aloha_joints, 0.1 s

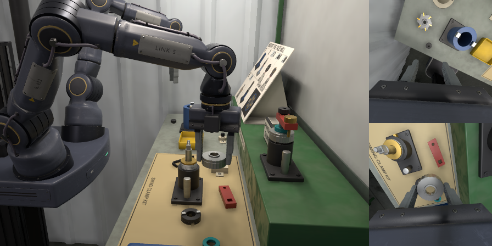R joints 14 37 22 73 -34 77 -65, 556 -266 146, 0 0 -100, 98 -19 0, 58. L joints -4 7 -28 93 -16 73 2, 382 417 207, 0 0 -100, 38 -92 0, 53. Torso joints 532. Base. Camera 540 -916 442, -8 95 -31, 100 8 0
[-0.066, 0.115, -0.485, 1.622, -0.274, 1.282, 0.037, 0.48, 0.239, 0.646, 0.391, 1.266, -0.599, 1.338, -1.140, 0.52, 0.532, 0.000, 0.000, 0.000]

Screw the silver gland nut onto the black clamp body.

[-0.065, 0.115, -0.485, 1.623, -0.274, 1.282, 0.037, 0.48, 0.243, 0.616, 0.463, 1.320, -0.621, 1.358, -1.416, 0.43, 0.532, 0.000, 0.000, 0.000]
